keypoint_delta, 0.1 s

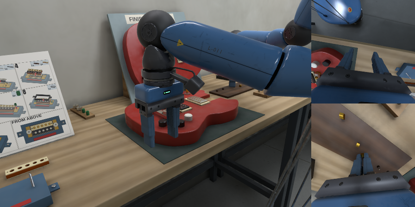R 372 313 1080, 0 100 -1, -19 -1 -98, 9. L 2 240 439, 0 100 0, -81 0 -58, 55. Base. Camera 340, -2 35 94, 100 5 0

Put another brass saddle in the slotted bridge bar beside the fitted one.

R500497500500499495502499504 B500500500
